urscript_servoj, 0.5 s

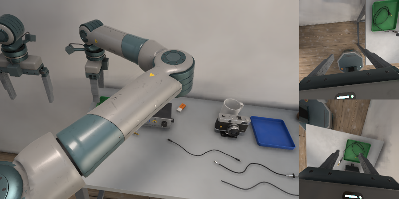R joints 103 45 -101 101 -82 86 145, 614 -264 177, 1 1 -100, 100 1 1, 80. L joints 108 11 -100 103 -74 81 -91, 521 -42 208, 0 0 -100, 0 -100 0, 128. Torso joints 674. Base. Camera -77 -462 776, 75 -1 -67, 5 -100 7
servoj([1.7923, 0.7885, -1.7610, 1.7666, -1.4299, 1.4994, 2.5221]) # right
rq_move(96) # right
servoj([1.8826, 0.1965, -1.7371, 1.7944, -1.2948, 1.4076, -1.5904]) # left
rq_move(0) # left
set_torso([0.674])
set_base([0.000, 0.000, 0.0000])

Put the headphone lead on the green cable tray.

servoj([1.7959, 0.7829, -1.7605, 1.7597, -1.4219, 1.5119, 2.5203]) # right
set_base([0.000, 0.000, -0.0005])
